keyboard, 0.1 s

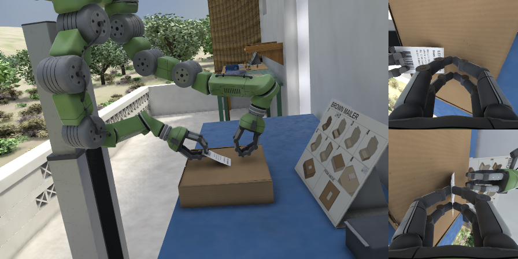R -7 413 1181, 85 52 -9, 52 -85 -6, 0, tips 18 -8 145, 18 4 144, -18 4 144, -18 -7 144. L 128 426 1172, -40 91 4, 91 40 -9, 0, tips 18 4 146, 18 -7 147, -18 -5 146, -18 6 146. Base. Camera 544, -3 26 96, 99 12 0

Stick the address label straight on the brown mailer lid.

R> d1 r2 L> d3 r6 w2 i1 q2 thumb 0 4 1 index 0 -5 1 middle 0 -5 1 ring 0 5 0
